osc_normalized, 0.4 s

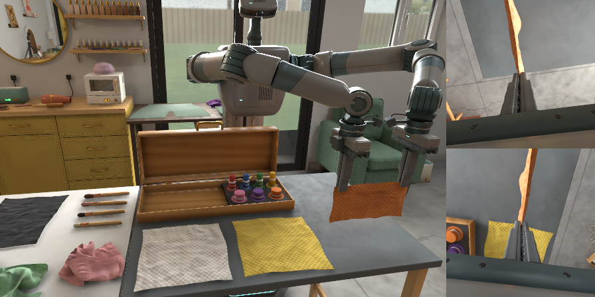R 651 138 179, 0 0 -100, 100 1 0, 2. L 649 346 179, 0 0 -100, -100 -1 0, 2. Base. Camera 1376 -341 600, -92 15 -36, 16 99 1

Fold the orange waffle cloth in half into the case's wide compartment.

[0.000, 0.000, 0.000, 0.000, 0.000, 0.000, 1.00, 0.000, 0.000, 0.000, 0.000, 0.000, 0.000, 1.00, 0.000, 0.000, 0.000]
